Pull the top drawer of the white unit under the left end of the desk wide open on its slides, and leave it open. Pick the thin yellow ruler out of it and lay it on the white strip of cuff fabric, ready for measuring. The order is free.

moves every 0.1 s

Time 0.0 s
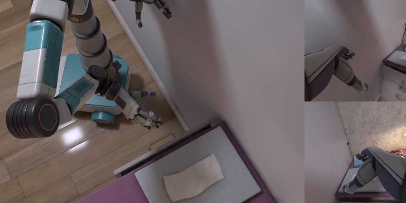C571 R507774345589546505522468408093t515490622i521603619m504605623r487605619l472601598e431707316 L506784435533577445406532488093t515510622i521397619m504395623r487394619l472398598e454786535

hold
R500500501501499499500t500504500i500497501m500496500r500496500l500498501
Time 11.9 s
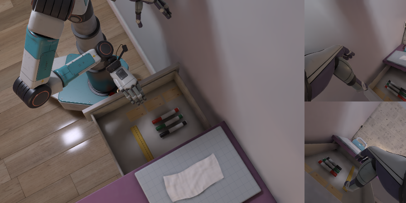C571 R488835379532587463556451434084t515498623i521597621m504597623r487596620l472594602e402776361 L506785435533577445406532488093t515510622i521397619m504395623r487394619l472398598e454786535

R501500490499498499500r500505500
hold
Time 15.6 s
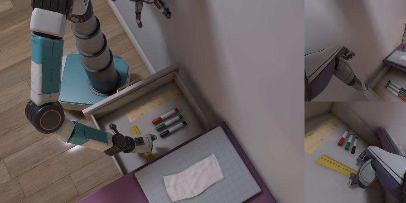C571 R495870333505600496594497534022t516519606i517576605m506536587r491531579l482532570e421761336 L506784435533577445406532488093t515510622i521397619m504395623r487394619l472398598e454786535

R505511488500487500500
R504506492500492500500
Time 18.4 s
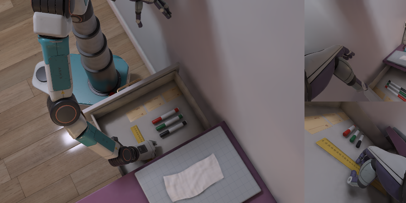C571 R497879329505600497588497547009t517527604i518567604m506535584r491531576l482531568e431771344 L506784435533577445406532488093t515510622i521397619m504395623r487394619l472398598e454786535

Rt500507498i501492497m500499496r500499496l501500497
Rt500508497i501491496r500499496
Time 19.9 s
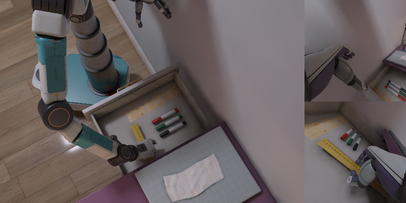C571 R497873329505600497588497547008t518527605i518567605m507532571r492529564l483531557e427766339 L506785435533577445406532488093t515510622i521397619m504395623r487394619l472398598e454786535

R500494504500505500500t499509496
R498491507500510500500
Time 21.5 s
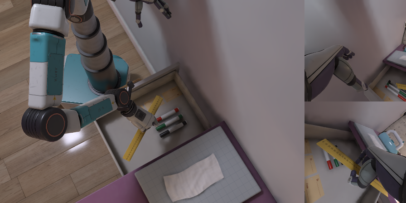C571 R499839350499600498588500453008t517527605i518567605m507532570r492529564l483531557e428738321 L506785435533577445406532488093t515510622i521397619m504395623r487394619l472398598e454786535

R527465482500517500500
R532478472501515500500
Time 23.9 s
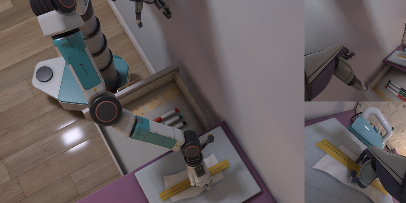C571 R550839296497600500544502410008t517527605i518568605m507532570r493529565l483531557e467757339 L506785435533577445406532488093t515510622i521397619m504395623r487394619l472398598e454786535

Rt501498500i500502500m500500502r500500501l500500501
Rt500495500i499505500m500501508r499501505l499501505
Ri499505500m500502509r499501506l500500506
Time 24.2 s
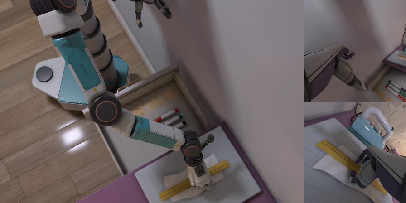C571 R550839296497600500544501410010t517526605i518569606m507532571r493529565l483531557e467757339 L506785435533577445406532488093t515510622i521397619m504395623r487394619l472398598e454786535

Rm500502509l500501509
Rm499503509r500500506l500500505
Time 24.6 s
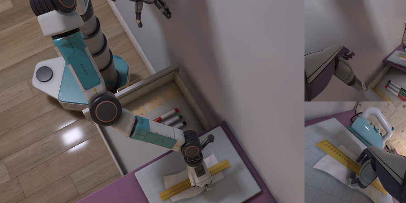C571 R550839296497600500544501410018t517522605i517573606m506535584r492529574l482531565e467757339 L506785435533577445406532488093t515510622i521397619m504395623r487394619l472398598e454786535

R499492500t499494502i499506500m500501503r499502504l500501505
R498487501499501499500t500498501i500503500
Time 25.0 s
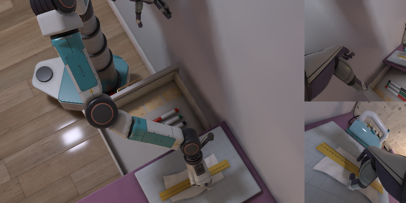C571 R549835296498600499544500410024t517518606i516578606m506536586r491531578l482532569e463755336 L506785435533577445406532488093t515510622i521397619m504395623r487394619l472398598e454786535

R485479513492500492500t499490510i499509511
R480479517490500490500t499489513i499510514
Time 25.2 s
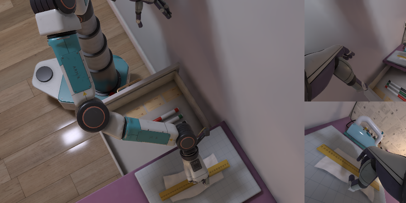C571 R546830299505600493543492410032t516513610i515583611m506536586r491532578l482532570e456754332 L506785435533577445406532488093t515510622i521397619m504395623r487394619l472398598e454786535

R479478520489500488500t501493510e466488485
R480479520489500488500t500497505e471487487
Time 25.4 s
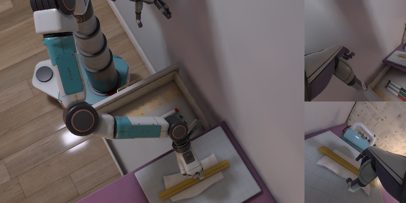C571 R542825303513598485542480411042t515506619i515589620m506536586r491532578l482532570e448751329 L506784435533577445406532488093t515510622i521397619m504395623r487394619l472398598e454786535

R480480519489500489500t499499502
R483483516491500490500t499499501
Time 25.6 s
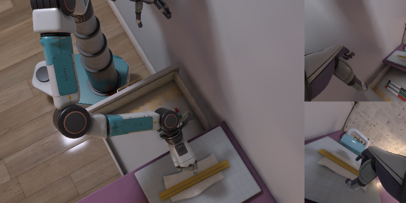C571 R538820307522595477540470414042t516506621i515590621m506536586r491532578l482532570e443749327 L506785435533577445406532489093t515510622i521397619m504395623r487394619l472398598e454786535

R489488511494500493500
R494494506497500496500
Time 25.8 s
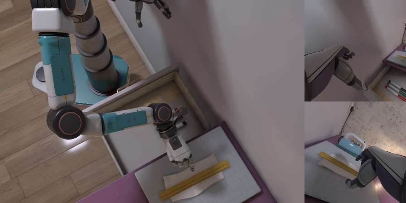C571 R536817309527592472538463415043t515505621i515590621m506536586r491532578l482532570e440748326 L506784435533577445406532488093t515510622i521397619m504395623r487394619l472398598e454786535

hold
hold
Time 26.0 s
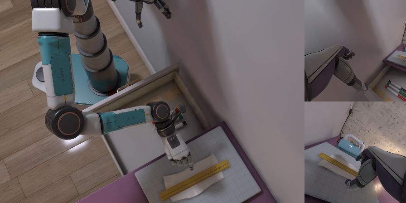C571 R535817310529591471538462416043t515505621i515590621m506536586r491532578l482532570e439748326 L506785435533577445406532488093t515510622i521397619m504395623r487394619l472398598e454786535

hold
hold
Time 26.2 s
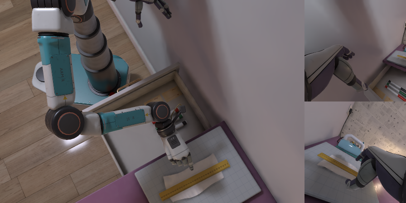C571 R535817310529591471538462416043t515505621i515590621m506536586r491532578l482532570e439748326 L506785435533577445406532488093t515510622i521397619m504395623r487394619l472398598e454786535

hold
hold
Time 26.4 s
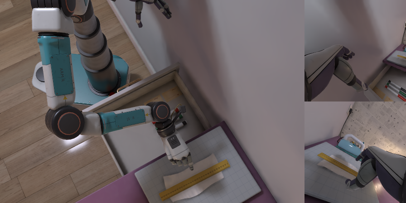C571 R535817310529591471538462416043t515505621i515590621m506536586r491532578l482532570e439748326 L506785435533577445406532488093t515510622i521397619m504395623r487394619l472398598e454786535

hold
hold
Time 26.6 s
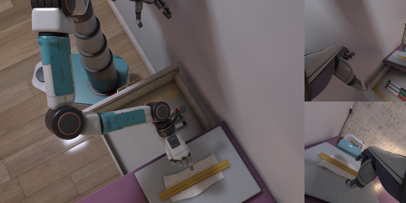C571 R535817310529591471538462416043t515505621i515590621m506536586r491532578l482532570e439748326 L506785435533577445406532488093t515510622i521397619m504395623r487394619l472398598e454786535

hold
hold
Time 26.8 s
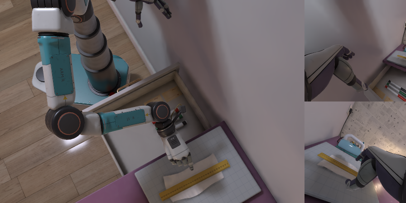C571 R535817310528591471538462416043t515505621i515590621m506536586r491532578l482532570e439748326 L506785435533577445406532488093t515510622i521397619m504395623r487394619l472398598e454786535

done
